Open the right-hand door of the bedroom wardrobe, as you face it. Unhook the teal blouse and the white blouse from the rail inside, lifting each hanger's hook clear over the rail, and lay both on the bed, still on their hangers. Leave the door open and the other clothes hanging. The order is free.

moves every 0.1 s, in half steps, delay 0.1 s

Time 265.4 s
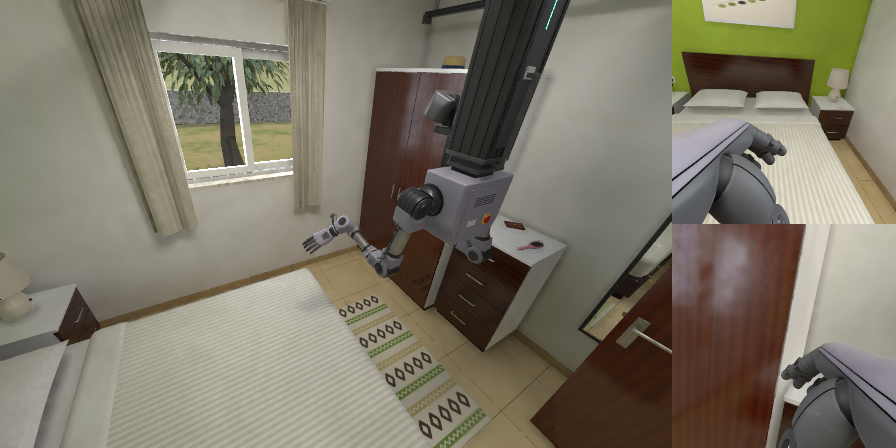C530 R677682618499581558579465550096t515488623i526605624m505606625r484606622l460602603e690685509 L479703544459578547576501565096t515512623i526395624m505394625r484394622l460398603e568685476

hold
R494504503498496500500t500503501i500497501m500496500r500496500l501497501 L502504500500502500500t500497501i500503501m500504500r500504500l501503501
R487510506496492503500t500507501i499493501m500493500r501493500l501495503 L508508497500504498500t500493501i499507501m500507500r501507500l501505503
R473520510495484505500t500510501i499490501m500490500r501490500l501493503 L516516496497508494500t500490501i499510501m500510500r501510500l501507503
R456530517493474505500t500511500i499490500m500490500r501490500l501494503 L523526493495512493500t500489500i499510500m500510500r501510500l501506503
R444538520491468507500t500510500i499491500m500489500r501490500l501495502 L529532492495516491500t500490500i499509500m500511500r501510500l501505502
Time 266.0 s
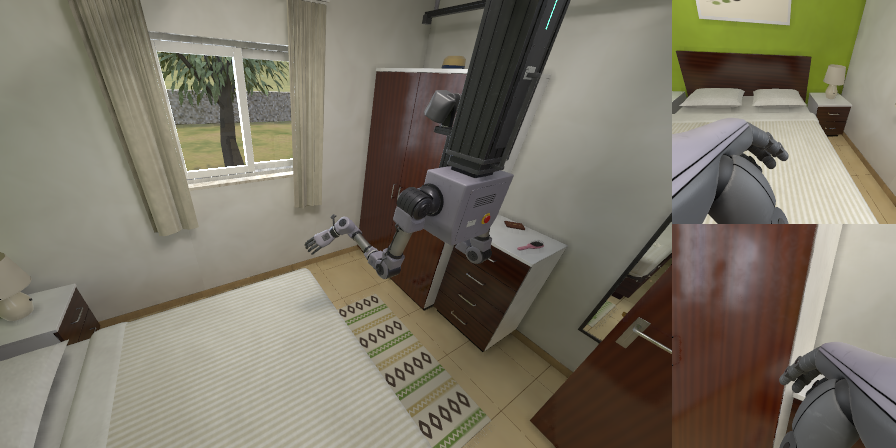C530 R673685619493583556575468558085t515497624i525596626m505597625r485597622l462596606e689685509 L482705544462579548578499562085t515503624i525404626m505403625r485403622l462404606e569685475

R436540522491464509500t500510500i499490500m500489500r501490500l501494502 L533536489496518488500t500490500i499510500m500511500r501510500l501506502
R432538518492462513500t500511500i499490500m500489500r501489500l502492502 L535534489496518488500t500490500i499510500m500511500r501511500l502508502
R429536514494462513500t500506500i499491500m500495500r500495500l502491501 L536534487494518489500t500494500i499509500m500505500r501506500l502509501
R429532512496462515500t500504500i500497500m500495500r500495500l502493501 L539532488497518490500t500496500i500503500m500505500r500505500l502507501
R429528511498462516500t500499500m500499500r500496500l501495500 L537530489497518490500t500496500i500503500m500504500r500504500l501505500
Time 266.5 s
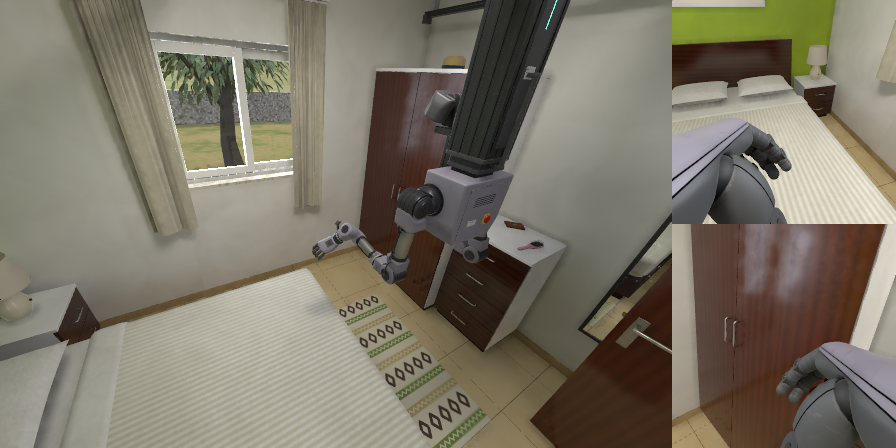C530 R655695624469584544555479581057t515511624i524581626m505583625r486583622l464584609e686686510 L491714541478584549587494550057t515490624i524419626m505417625r486417622l464416609e574686468

R428524509503462518500t500510499i500496499m500497499 L538530486497518490500t500495500i500503500m500502500r500503500
R426520507505464519500t500501500i500498500m500498500r500499500 L538530484497520490500t501482498i499510499m500504499
R426514505507466519500t500502500m500499500 L540528484499520490500t500499500i500500499m500501500
R426510505507466521500m500499500 L540526484499520490500i500497500
R429506500509468523500 L542524484499518490500
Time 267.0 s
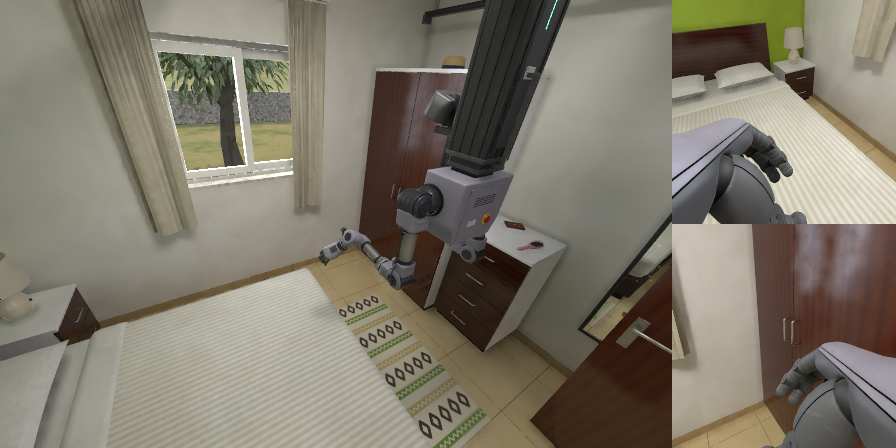C530 R636700625444576532530482594051t515514624i523579626m505580625r486580622l465580609e683686512 L502722537493587549593488535042t516480624i523424625m505421625r486420622l465420609e580686460

R431504496512470525500 L544524483499518492500
R432504492514470524500 L544524483499520492500
R432500492514472524500 L544522481499520492500
R436494493516476528500 L546520481501520492500
R441488497519482530500 L545516479501520492500
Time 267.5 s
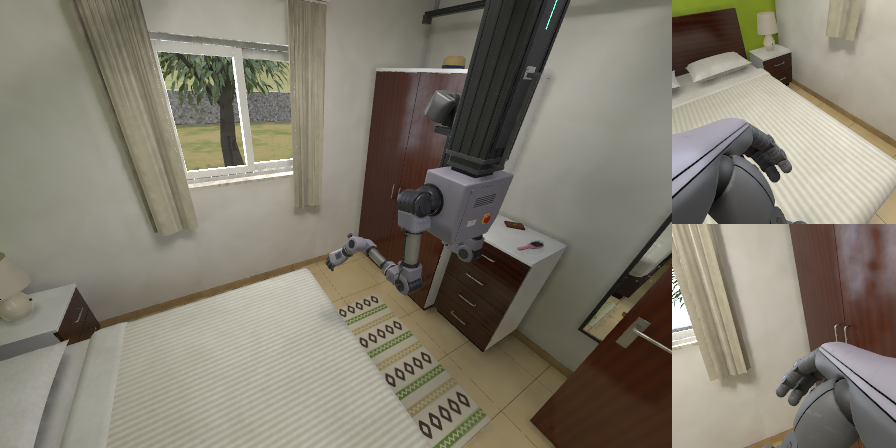C530 R617700624423559522509476597050t515514624i523579626m505580625r486580622l465580609e680686513 L514728533508587548596481518049t515485624i523420626m505421625r486420622l465420609e586685452

R454484503521490529500 L545516479501520492500
R463478511519500532500 L547514479503520492500
R483476521517510532500 L549512479503520493500
R496474529515518532500 L549510477503520493500
R509476533511524531500 L551508476505520493500
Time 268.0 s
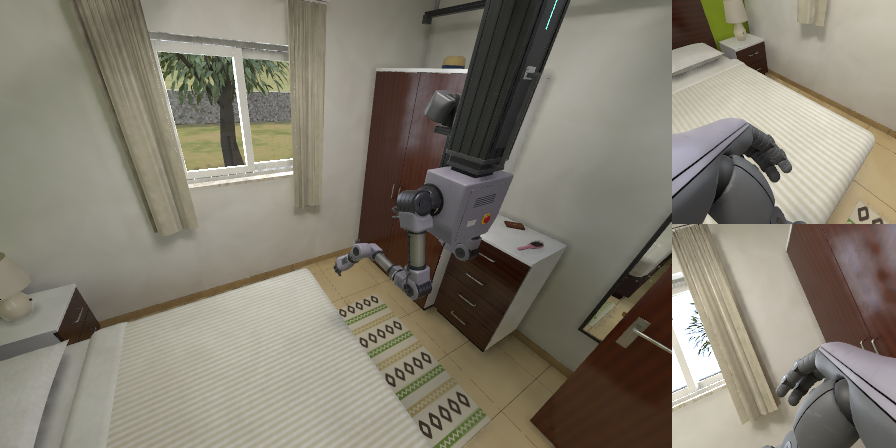C530 R607694627410532529516463591050t515514624i523579626m505579625r486580622l465580609e677686515 L526731527522586547597475501049t515485624i523420626m505421625r486420622l465420609e593683443

R515478534508526529500 L551506476505520493500
R521480531508526529500 L553504474505520495500
R523482531510528527500 L551502476505520495500
R526486528508530527500 L553498474507520495500
R528494524506530525500 L551494472507520495500
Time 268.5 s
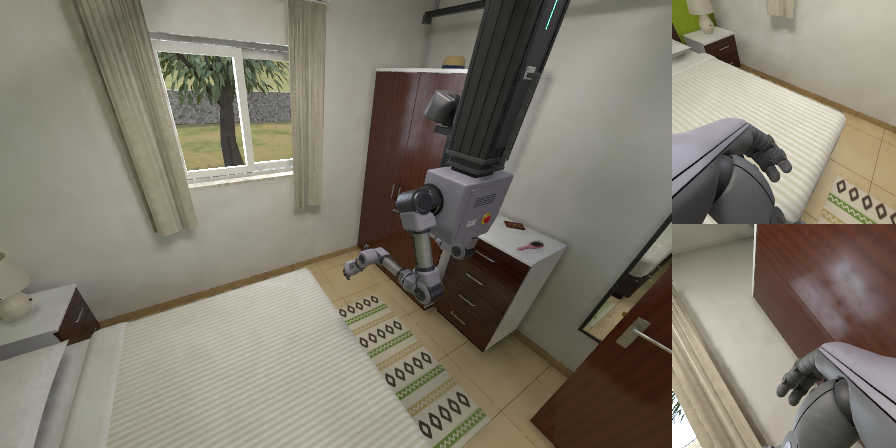C530 R612687636415506552546463581050t515514624i523579626m505579625r486580622l465580609e672686517 L540732521534582546594471483049t515485624i523420626m505421625r486420622l465420609e600678434

R531504520503530522500 L552492472508520497500
R529518518499534520500 L552490472510518497500
R526534514490534516500 L552486472510518499500
R522548511483534511500 L550482470510518499500
R517556508477532507500 L551480472512516498500
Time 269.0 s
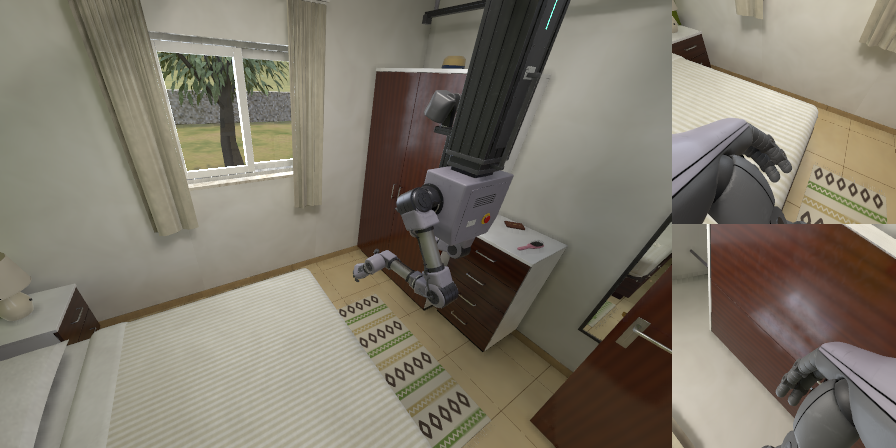C530 R620691642433493574573475564050t515514624i523579626m505579625r486580622l465580609e668686519 L554729514543578545589471465049t515485624i523420626m505421625r486420622l465420609e608671424

R510564502473528506500 L546478471512516500500
R508566497470524502500 L545474473512514502500
R505568493468522501500 L545470473512514502500
R501566490465520499500 L543468473512512502500
R498564486465516499500 L539466474512512502500
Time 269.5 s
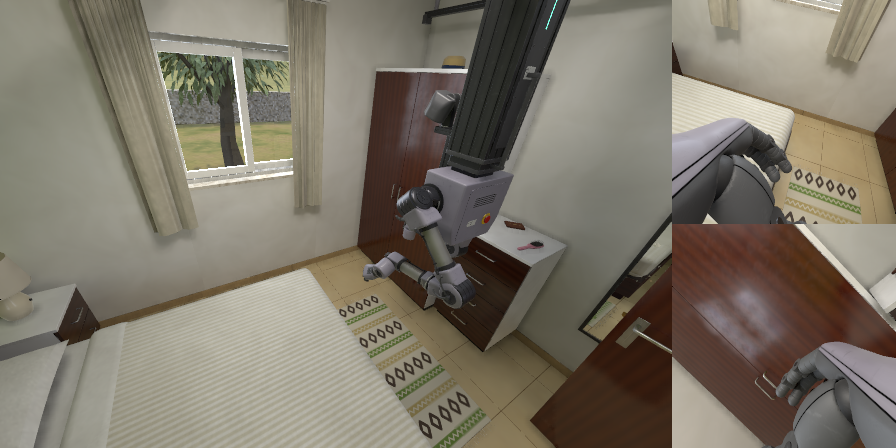C530 R624708642452512587587492549050t515514624i523579626m505579625r486580622l465580609e665686520 L566722507548574547584477451049t515485624i523420626m505421625r486420622l465420609e616660414

R498552486472512500500 L531472479510508502500
R496538488480508499500 L522480485507506503500
R497522494488502500500 L511488492
L504496497502502500500
hold
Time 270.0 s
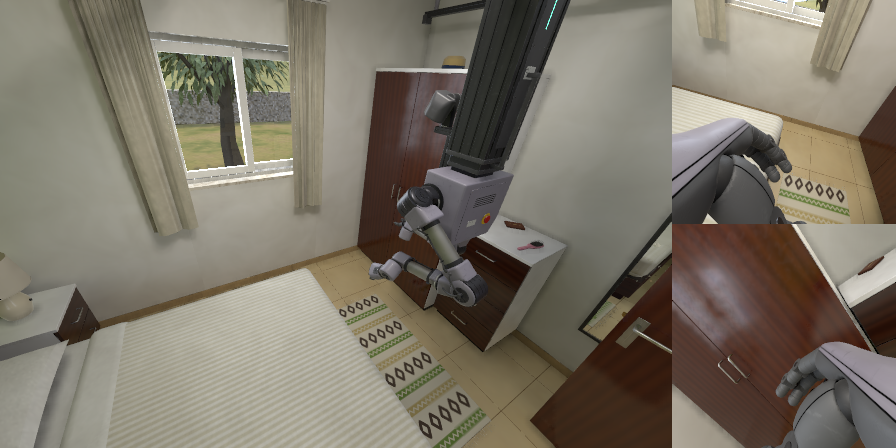C530 R623719639459529587590501543050t515514624i523579626m505579625r486580622l465580609e663686521 L572717503549572549582482445049t515485624i523420626m505421625r486420622l465420609e621652409

L500500500
hold
L500500500 B501501499
B503502498
B506505495
B510508492
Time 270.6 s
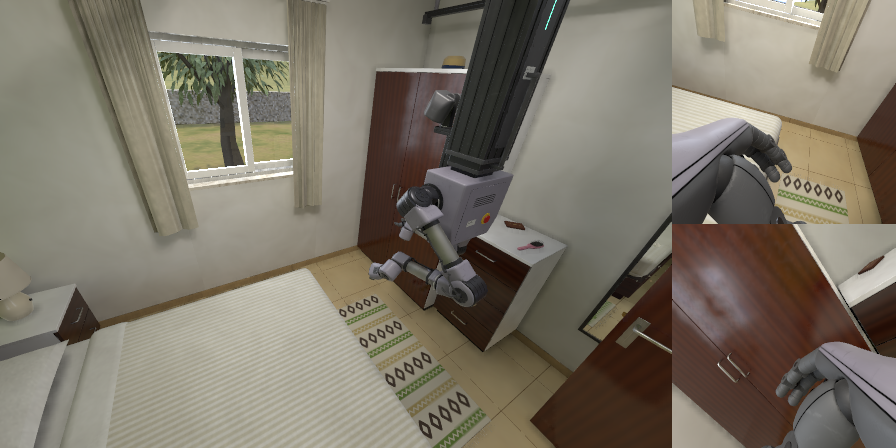C530 R623719640459529586590501543050t515514624i523579626m505579625r486580622l465580609e663686521 L572717503549572549581482445049t515485624i523420626m505421625r486420622l465420609e620651408

B513511490
B517513487
B520516485
B523518482
B526520480
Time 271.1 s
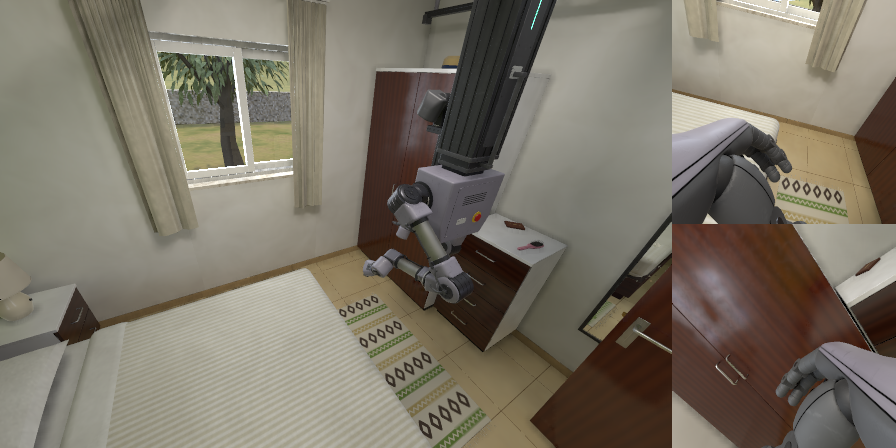C530 R621719643462529588592501539050t515514624i523579626m505579625r486580622l465580609e656686524 L564717509551572547579482441049t515485624i523420626m505421625r486420622l465420609e608651412

B529522478
B533525475
B536528472
B539530470
B540531469
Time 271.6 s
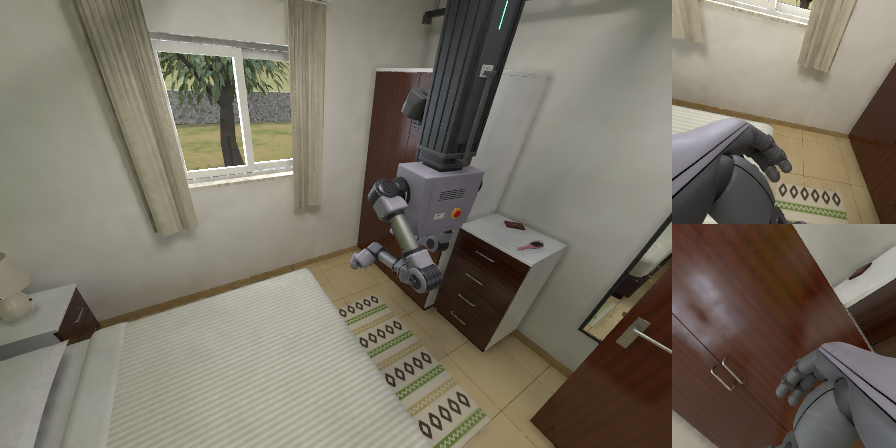C530 R616719652470529591595501532050t515514624i523579626m505579625r486580622l465580609e642686529 L549717522555572543574482435049t515485624i523420626m505421625r486420622l465420609e585651423

B544534467
B546535465
B548536463
B551538461
B552539460
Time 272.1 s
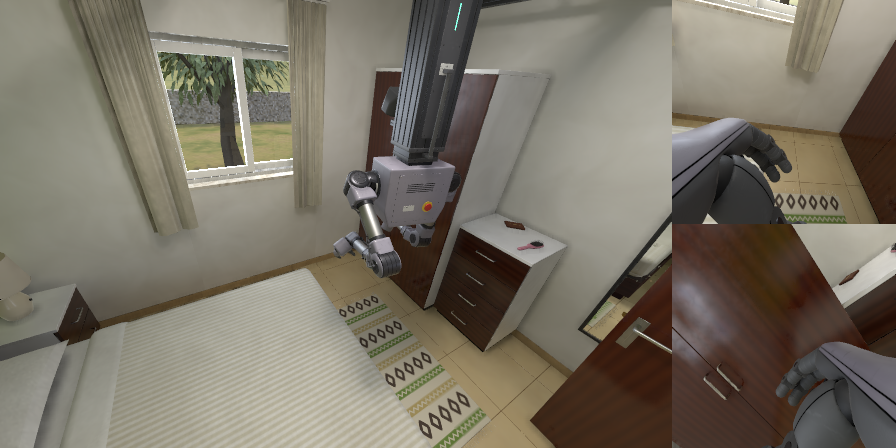C530 R611719664481529594598501520050t515514624i523579626m505579625r486580622l465580609e621686540 L528717544560572536565482427049t515485624i523420626m505421625r486420622l465420609e552651441

B555541458
B557543457
B558544457
B559544455
B561545453
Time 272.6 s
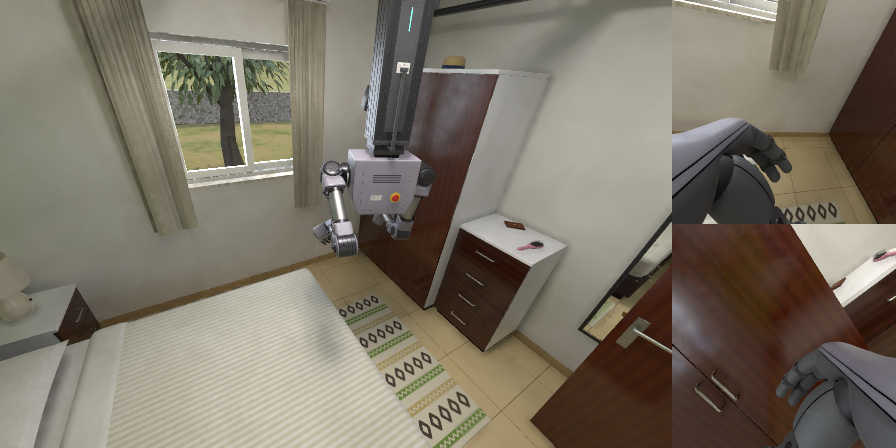C530 R606719681495529596600501505050t515514624i523579626m505579625r486580622l465580609e598686556 L507717574565572527554482418049t515485624i523420626m505421625r486420622l465420609e515652469

B561545453
R500500500 B562546453
B563547453
B565548452
B565548451
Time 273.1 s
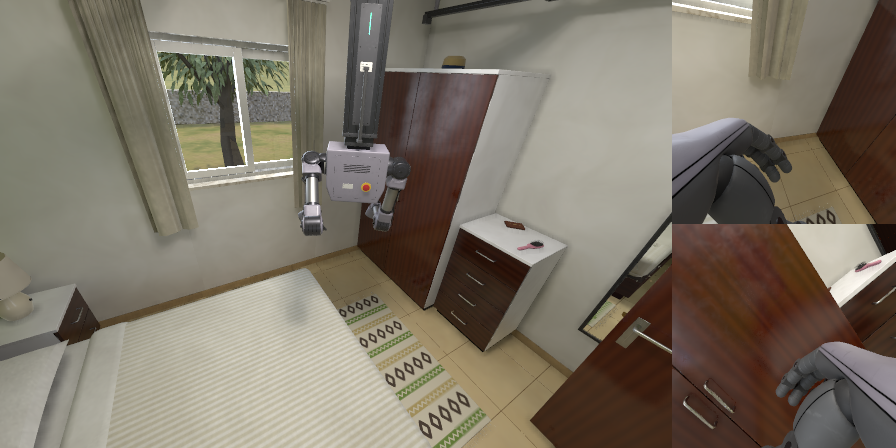C530 R605719700511529595599501488050t515514624i523579626m505579625r486580622l465580609e575686578 L488717612568572515539482410049t515485624i523420626m505421625r486420622l465420609e478652506

B565548451
B564547451
B565548451
B565548451
B564548452
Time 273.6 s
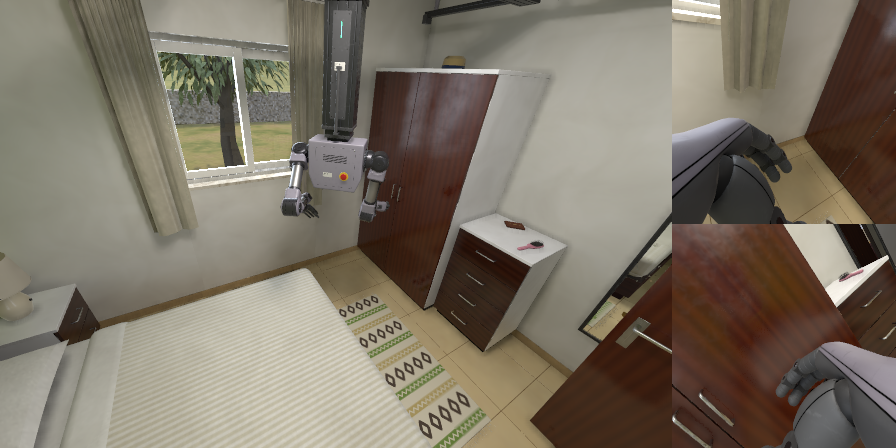C530 R606719720527529592596501471050t515514624i523579626m505579625r486580622l465580609e556686605 L476717653570572503523482404049t515485624i523420626m505421625r486420622l465420609e448652551

B563547452
B562546453
B560544454
B559544455
B558543456
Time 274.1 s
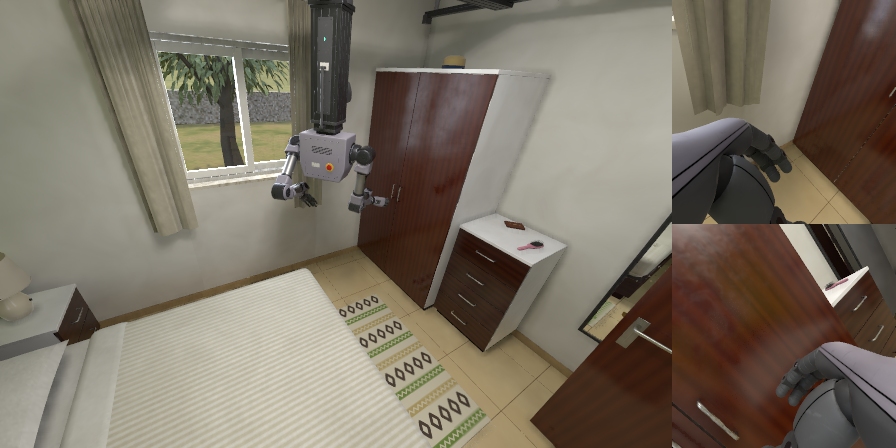C530 R611719738543529586589501455050t515514624i523579626m505579625r486580622l465580609e542686634 L471717695569572491506482402049t515485624i523420626m505421625r486420622l465420609e426652599

B557543457
B554540459
B552539460
B551538461
B548536464
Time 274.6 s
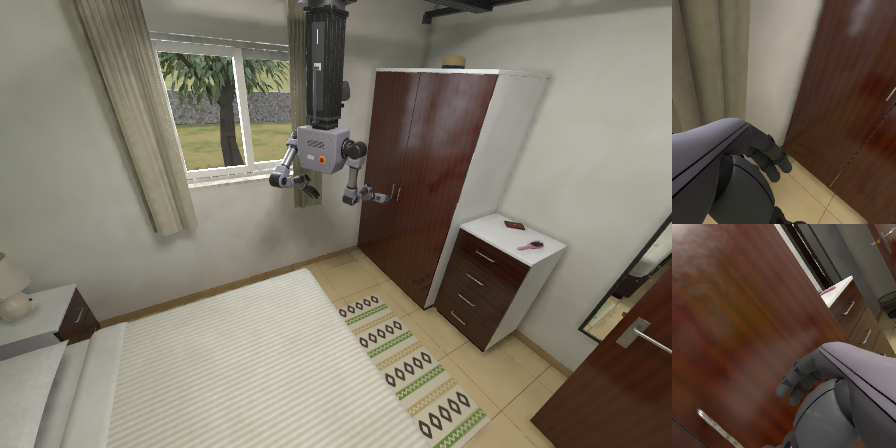C530 R618719754555529578582501442050t515514624i523579626m505579625r486580622l465580609e534686662 L473717732567572481491482402049t515485624i523420626m505421625r486420622l465420609e414652644

B545535466
B542533468
B540531469
B538529470
B535526473
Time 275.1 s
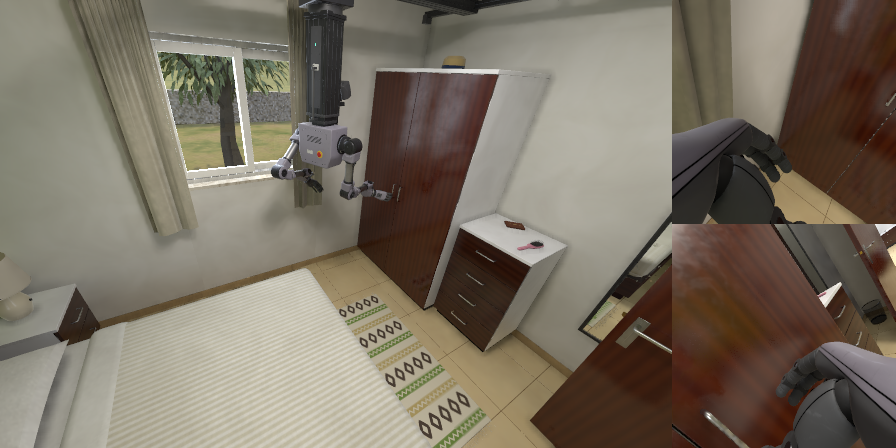C530 R624719766564529571574501433050t515514624i523579626m505579625r486580622l465580609e530686685 L479717762564572473479482404049t515485624i523420626m505421625r486420622l465420609e409652682

B531524476
B528522478
B525520481
B522517483
B519515486
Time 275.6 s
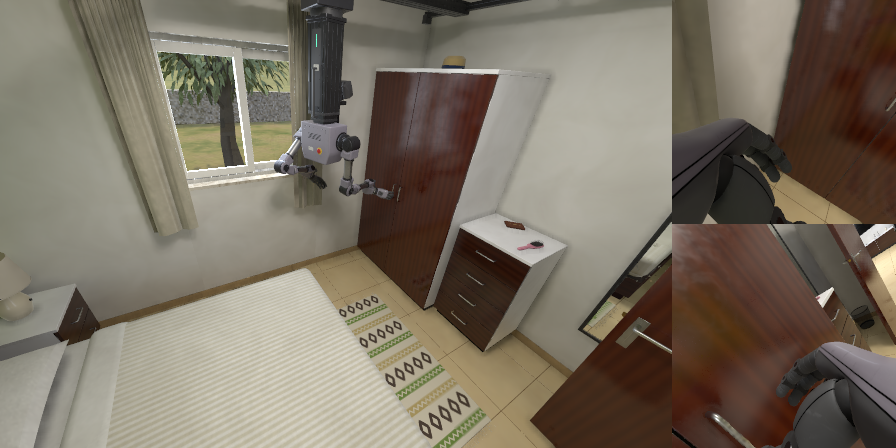C530 R630719774570529565568501427050t515514624i523579626m505579625r486580622l465580609e529686701 L485717782562572468471482406049t515485624i523420626m505421625r486420622l465420609e409652709

B516513488
B512510490
B509507493
B506504495
hold
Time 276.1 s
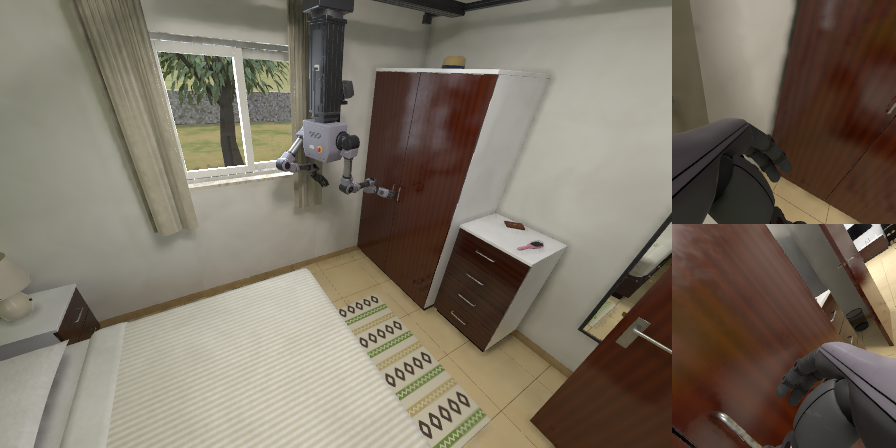C530 R634719778573529562565501424050t515514624i523579626m505579625r486580622l465580609e530686708 L488717792560572465467482407049t515485624i523420626m505421625r486420622l465420609e409652721

hold
hold
hold
hold
R511506506t500503500i500496499m500497500r500496500l501496500
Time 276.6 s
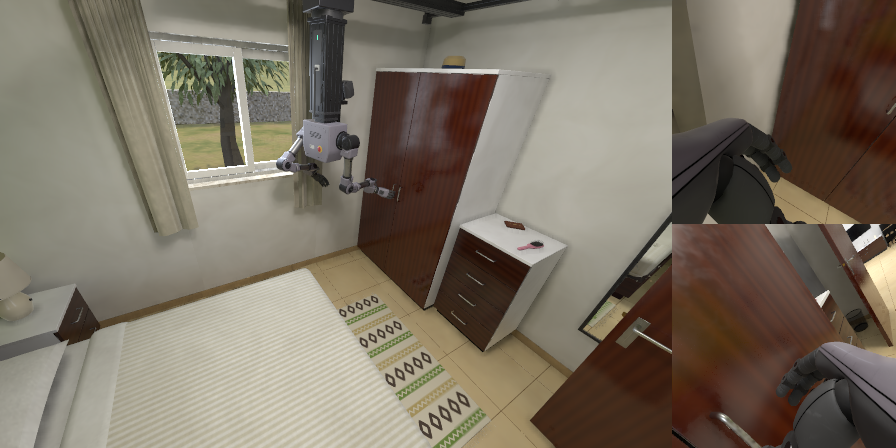C530 R634719778573529562564501424050t515514624i523579626m505579625r486580622l465580609e530686709 L489717793560572465467482407049t515485624i523420626m505421625r486420622l465420609e409651722

R524512515t500505500i500495499m500496500r500495500l501495500
R547520529500502500500i500495500m500496500r500495500l501495500
R560526538i500499500m500500501r500497500
R565528543500504500500t501515497i499493499m500497499
R560528540t500501500i500499500m500498500
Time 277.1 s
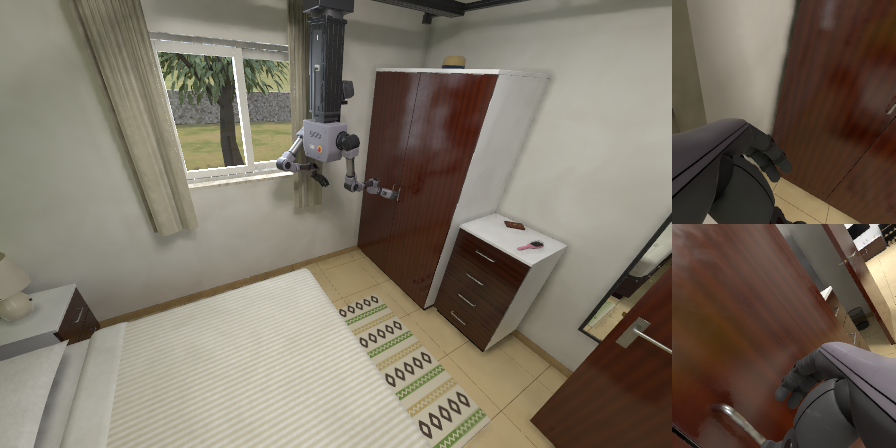C530 R644724784574528561564501423041t515520624i523574625m505576625r487574622l466575609e539684716 L489717793560572465467482407049t515485624i523420626m505421625r486420622l465420609e409651722

R548522535t500508499i500495500m500496500
R539518529t499494502i500502501m500499501
R532514526t500495501
R528510522i500503500m500501500
R521508517t500498500
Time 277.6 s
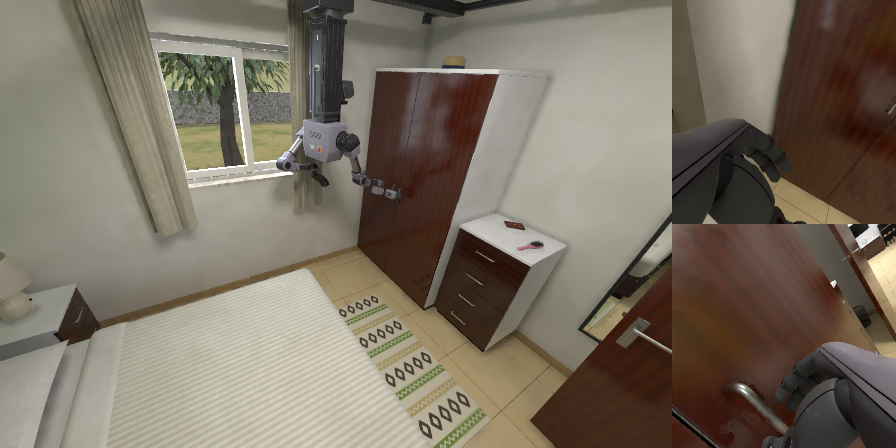C530 R655729792574528561563500422036t515522625i523572625m505573625r487574622l466574609e555676730 L489717793560572465467482407049t515485624i523420626m505421625r486420622l465420609e409651722

R514506510
R505504505
hold
hold
hold
Rt500504500i500497500m500497500r500496500l501496500
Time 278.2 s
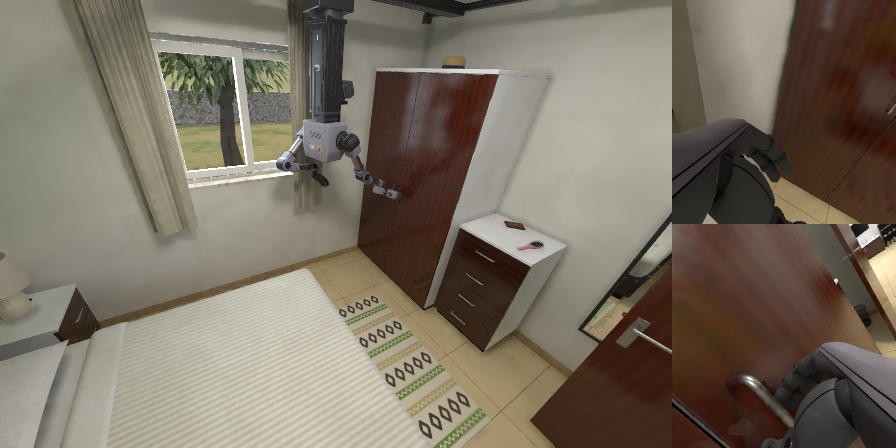C530 R657730794574528560563500422038t515520625i523573625m505573625r487574622l466574609e561670736 L489717793560572465467482407049t515485624i523420626m505421625r486420622l465420609e409651722

Rt500506500i500496500m500495500r500495500l501495500
Ri500496500m500495500r500495500l501495500
Rt500505500i500496500m500495500r500495500l501495500
Rt500505500i500496500m500495500r500495500l501495500
Rt500505500i500496500m500495500r500495500l501495500
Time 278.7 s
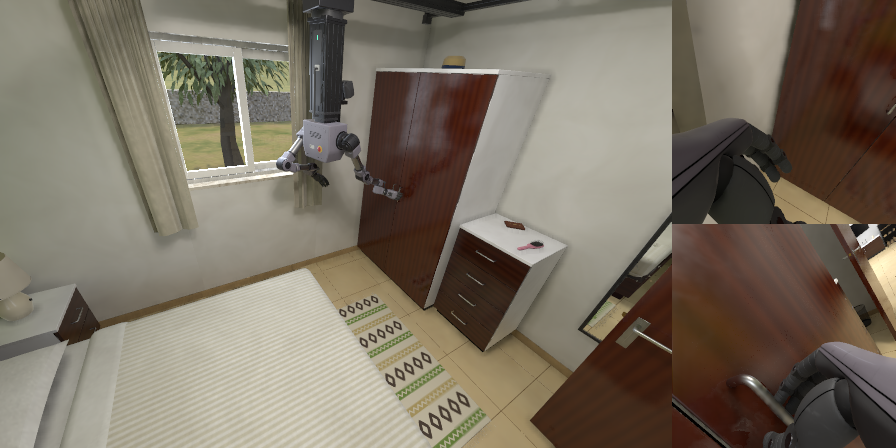C530 R657730794574529560563501422026t515527625i522568625m505567625r487567622l468568609e561670736 L489717793560572465467482407049t515485624i523420626m505421625r486420622l465420609e409651722

Rt500504500i500496500m500495500r500495500l501495500
Rt500505500i500496500m500495500r500495500l501495500
Rt500505500i500496500m500495500r500494500l501495500
Rt500505500i500496500m500495500r500494500l501495500
Rt500505500i500496500m500495500r501494500l501495500
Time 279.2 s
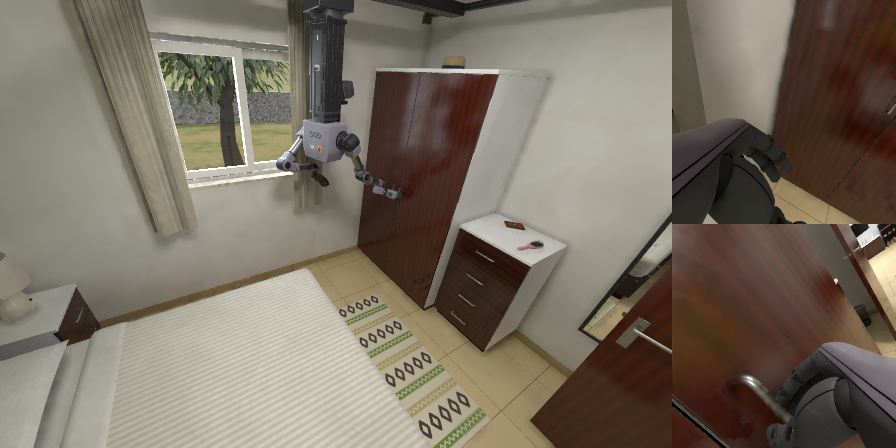C530 R657730794574529560563501422011t515535625i522562625m505559625r488559622l469560609e561670736 L489717793560572465467482407049t515485624i523420626m505421625r486420622l465420609e409651722

Rt500505500i500496500m500495500r500499500l501495500
Rt500505500i500495500m500495500r500500499l501495500
Rt500500499i500495500m500495500
Ri500495500m500499499
Ri500495500m500500499
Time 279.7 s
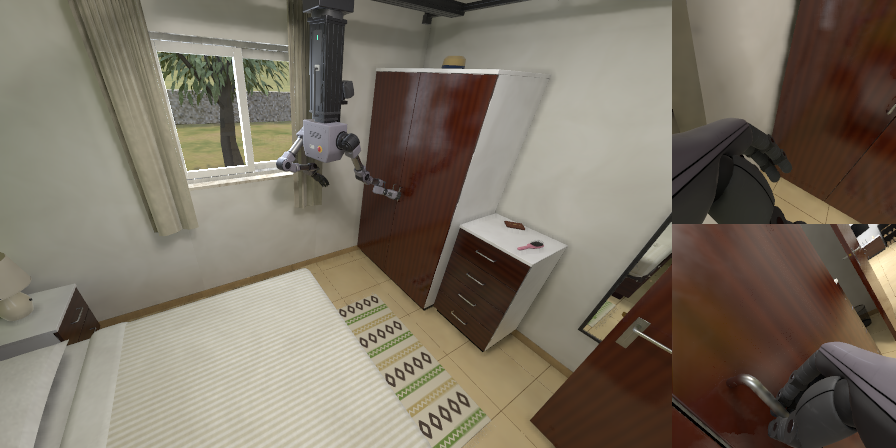C530 R657730794574529560563500422000t515538625i521555625m505553626r488558622l471553609e561670736 L489717793560572465467482407049t515485624i523420626m505421625r486420622l465420609e409651722

R500500500t501516495i500494497m500495497r500498499l501497500
Rt503530488i499488494m500491496r500496499
Rt505538480i499484490m500488494r500495498
Rr501494497
Ri499484492r501492497
